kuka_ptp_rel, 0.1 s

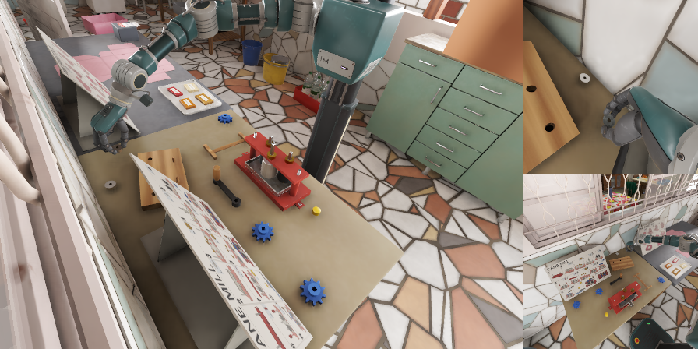R joints 83 44 -105 56 86 -34 16, 723 -333 50, 1 -1 -100, 100 4 1, 21, tips 15 28 124, 24 62 126, 6 64 125, -10 41 57, -22 41 51. Torso joints 710. Base. Camera 913 372 592, -58 -41 -71, -67 74 11

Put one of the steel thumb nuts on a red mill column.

PTP_REL {A1 -0.87, A2 2.46, A3 2.85, A4 4.46, A5 4.29, A6 -1.76, A7 -10.93}
GRIP(5.6)
SET_ring({ring_x 0.4, ring_y 1.7, ring_z -0.8})
